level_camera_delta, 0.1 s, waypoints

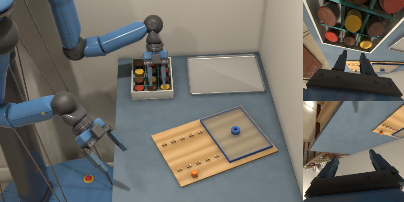R -164 1170 1023, 64 64 -42, 55 0 83, 94. L -30 1280 1503, 3 86 -52, 100 1 8, 40. Base. Camera 1358, -3 68 74, 100 4 0

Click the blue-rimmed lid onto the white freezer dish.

R500501500500499500500 L566489452505481502503 B500500500
